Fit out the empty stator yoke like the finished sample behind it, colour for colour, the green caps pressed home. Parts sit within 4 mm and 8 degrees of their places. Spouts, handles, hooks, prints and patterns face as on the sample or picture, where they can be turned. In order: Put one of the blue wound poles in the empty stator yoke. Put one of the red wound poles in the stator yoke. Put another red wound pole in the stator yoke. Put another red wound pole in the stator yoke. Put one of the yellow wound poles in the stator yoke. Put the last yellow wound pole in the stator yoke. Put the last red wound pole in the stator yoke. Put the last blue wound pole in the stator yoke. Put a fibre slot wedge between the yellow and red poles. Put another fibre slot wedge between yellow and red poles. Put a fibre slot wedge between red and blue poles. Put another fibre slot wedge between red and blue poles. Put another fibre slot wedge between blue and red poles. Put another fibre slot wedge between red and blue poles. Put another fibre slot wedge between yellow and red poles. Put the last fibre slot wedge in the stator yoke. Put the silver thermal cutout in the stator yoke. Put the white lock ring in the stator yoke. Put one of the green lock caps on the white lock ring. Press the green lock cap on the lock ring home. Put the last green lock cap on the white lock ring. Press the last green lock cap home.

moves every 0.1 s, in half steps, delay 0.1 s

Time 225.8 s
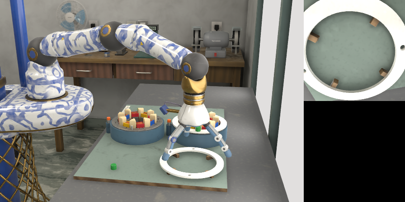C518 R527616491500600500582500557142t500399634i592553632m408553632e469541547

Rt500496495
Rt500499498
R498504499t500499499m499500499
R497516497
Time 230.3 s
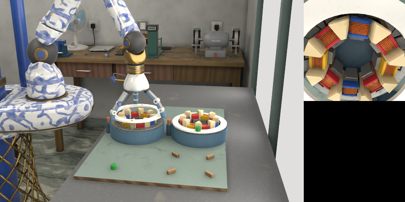C518 R485610551501600500582499558142t500401635i585549636m415550635e443489590

R499506502
R500500500
hold
hold
R501502498
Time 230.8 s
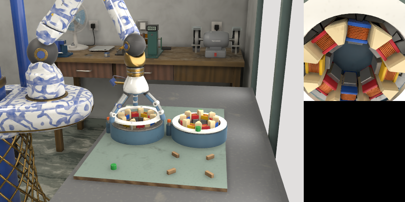C518 R485612551500600500582499558142t500401635i585549636m415550635e444490590

R503504497
R503508497
R501510498
R500510500
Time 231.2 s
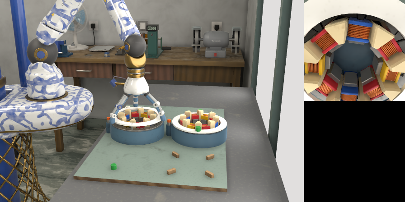C518 R485613551500600500582499558142t500401635i585549636m415550635e445491589

R500510500
R498510499
R498512499
R500510500500502500500
